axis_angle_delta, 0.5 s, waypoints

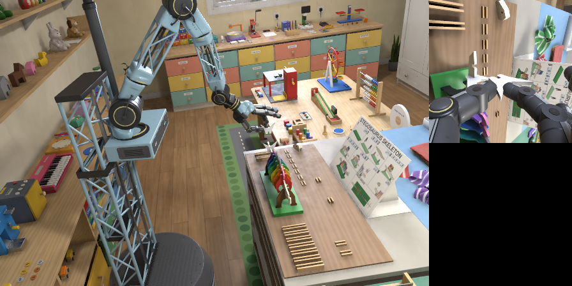R 644 213 259, 67 10 -73, 73 10 68, 5, tips 0 -16 175, 30 95 176, 0 12 178, -30 96 176. Camera 612 -1371 1071, -12 87 -48, 99 7 -12

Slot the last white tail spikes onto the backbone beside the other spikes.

position: -0.1 0.2 -5.4; rotation: 0.16 -0.25 -0.96 0.4; gripper: 0.0; thumb: 0.0 1.2 -0.5; index: 0.0 0.0 0.0; middle: 0.0 -1.8 -0.8; ring: 0.0 0.0 0.0
